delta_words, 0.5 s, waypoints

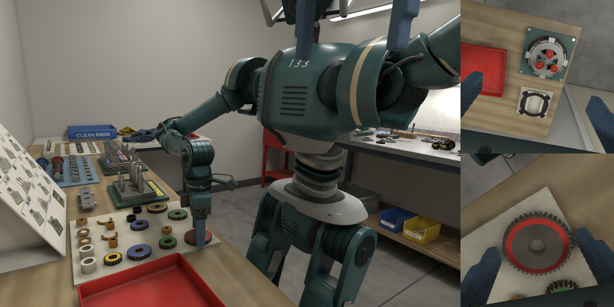R -71 358 637, 0 100 0, 23 0 -97, 81. L 126 -55 325, 0 100 0, 51 0 -86, 110. Base. Camera 379, 1 23 97, 100 -3 0

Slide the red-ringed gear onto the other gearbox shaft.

R left 1 down 6 tipaway 0 close 22 L right 0 B500500500
